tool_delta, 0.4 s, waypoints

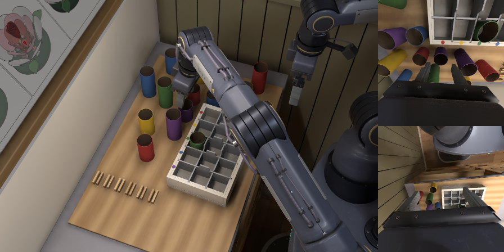R 257 922 777, -1 100 0, -35 0 -94, 110. L -25 1074 860, -14 99 6, -44 0 -90, 53. Base. Camera 1183, -1 82 58, 100 1 0

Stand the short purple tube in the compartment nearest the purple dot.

R500501500 L505498545500499500500 B500500500
